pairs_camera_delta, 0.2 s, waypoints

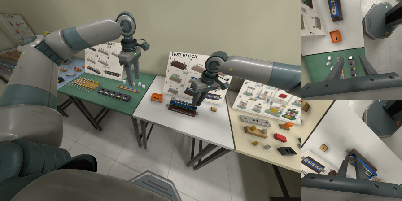R 272 19 603, 0 69 72, -97 16 -15, 25. L -93 -113 571, 0 69 72, -36 68 -64, 63. Camera 1315, 0 -69 -73

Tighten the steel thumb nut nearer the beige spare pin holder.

R: position x=-1 y=+0 z=-1 rotation rx=+0.0 ry=-1.3 rz=-1.4 grip=+28 | L: position x=+0 y=+0 z=-1 rotation rx=+0.2 ry=-0.2 rz=+0.2
